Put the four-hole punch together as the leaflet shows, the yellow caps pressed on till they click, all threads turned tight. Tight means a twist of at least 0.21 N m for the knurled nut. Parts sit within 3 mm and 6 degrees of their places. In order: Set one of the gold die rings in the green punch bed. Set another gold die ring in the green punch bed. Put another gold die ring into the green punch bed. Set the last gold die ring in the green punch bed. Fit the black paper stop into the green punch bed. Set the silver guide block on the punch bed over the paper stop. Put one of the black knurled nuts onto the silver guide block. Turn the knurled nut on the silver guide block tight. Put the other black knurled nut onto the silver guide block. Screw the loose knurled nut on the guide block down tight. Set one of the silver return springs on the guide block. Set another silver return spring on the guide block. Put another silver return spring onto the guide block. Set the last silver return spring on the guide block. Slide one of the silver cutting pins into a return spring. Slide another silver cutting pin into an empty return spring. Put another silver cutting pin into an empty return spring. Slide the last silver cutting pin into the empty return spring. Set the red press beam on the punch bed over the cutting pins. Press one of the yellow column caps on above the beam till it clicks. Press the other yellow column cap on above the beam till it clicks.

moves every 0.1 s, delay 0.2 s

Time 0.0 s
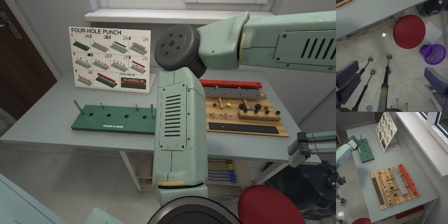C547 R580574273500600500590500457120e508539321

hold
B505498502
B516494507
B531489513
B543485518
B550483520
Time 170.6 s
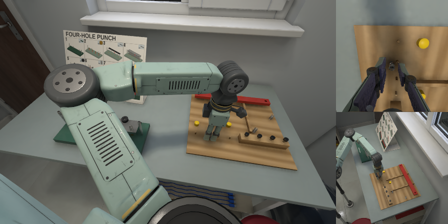C547 R541617326500600500516500599025e453552307

hold
R500500500
hold
hold
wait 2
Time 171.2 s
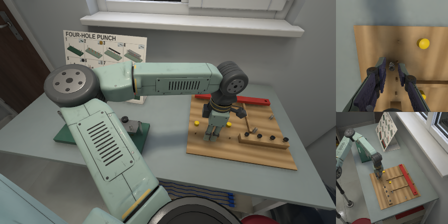C547 R541617326500600500516500599025e452552307

hold
hold
hold
hold
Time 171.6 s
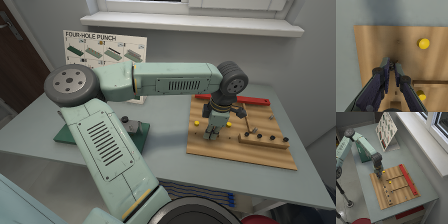C547 R541617326500600500516500599010e452552307

R500500500500500500497
hold
hold
hold
hold
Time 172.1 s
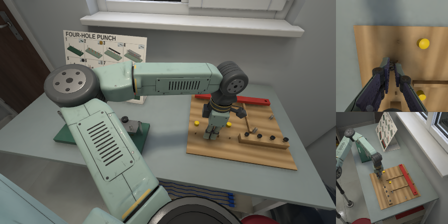C547 R541617326500600500516500599010e452552307

R500490500
R498479500
R493468500
R486459501
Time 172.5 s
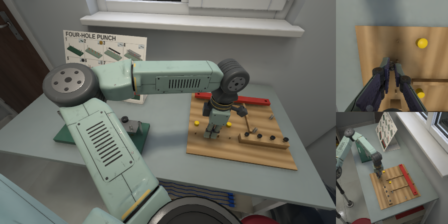C547 R540613326500600500516500599010e452551306

R476459502
R466463503
R458471503
R454479503
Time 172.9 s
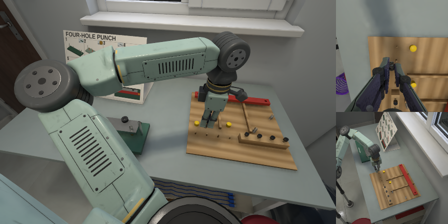C547 R530596327500600500516500599010e446546297

R451486504
R449490504
R448494504e477509466
R448497504e481498460
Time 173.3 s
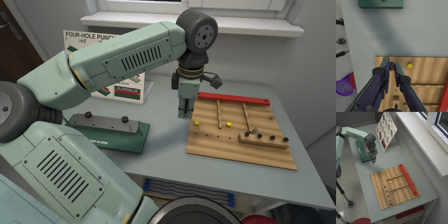C547 R509588328501600500516500599010e434550283

R448499503e483499460
R449501503e487497462
R447503504e490496463
R448503504e491503470
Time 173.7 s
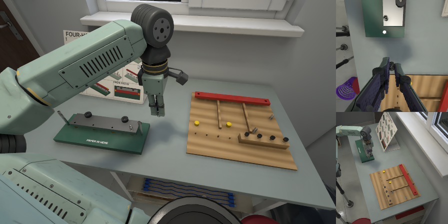C547 R487588330501600500516500599010e426550266

R449505503e493502472
R450509503e496497473
R450513503e495503477
R453518504
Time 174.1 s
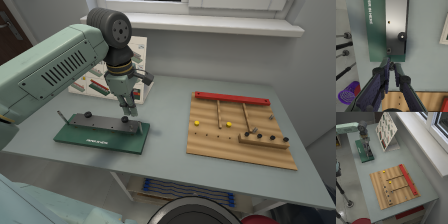C547 R461591331500600499516501599010e423550254

R462527503
R471533502
R484529502
R495521501
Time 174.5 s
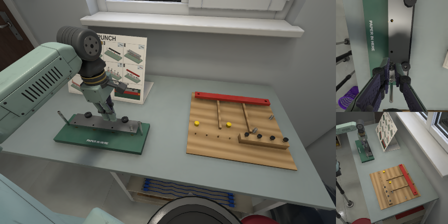C547 R447601332501600499516501599010e420558248

R500510500
hold
hold
hold
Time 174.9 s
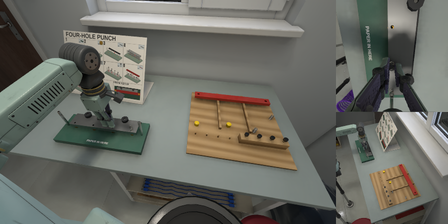C547 R446607332500600500516500599010e420561247

R500502500
R500503500501500500500
R500503500
R500503501
hold
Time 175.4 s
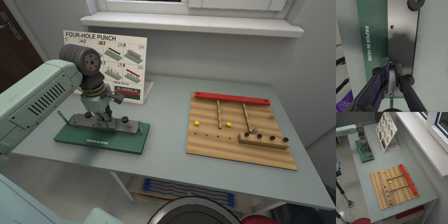C547 R445608332500600500516500599010e419561247

hold
hold
R501500500500500500512
hold
R500500500
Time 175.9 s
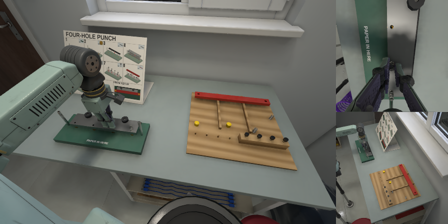C547 R445608333500600500516500599010e419562247

hold
hold
hold
R501490500
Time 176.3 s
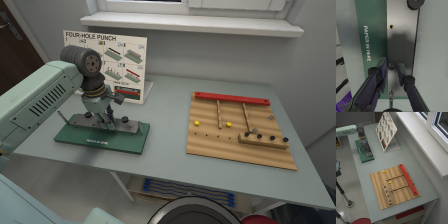C547 R446608333500600500516500599022e419562247

R505480500500500500503
R518475502
R533477504
R545480505
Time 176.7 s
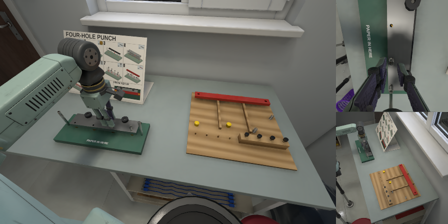C547 R451600333500600501516499599025e420558249

R550486506
R552490506
R553493506
R554494506e515484531
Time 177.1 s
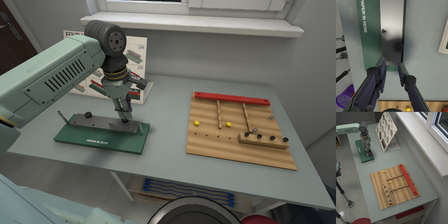C547 R470595335499600500516500599025e424551259

R554496506e517483531
R554497507
R554497507e519497540
R554498507e520506544
